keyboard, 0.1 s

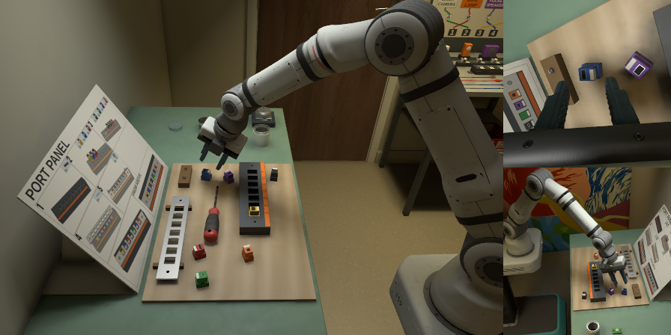R -89 593 811, -34 91 24, 89 39 -24, 38. Base. Camera 674, 2 60 80, 100 -3 0

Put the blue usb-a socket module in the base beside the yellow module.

> a3 f4 w2 k2 q1 l3 x3
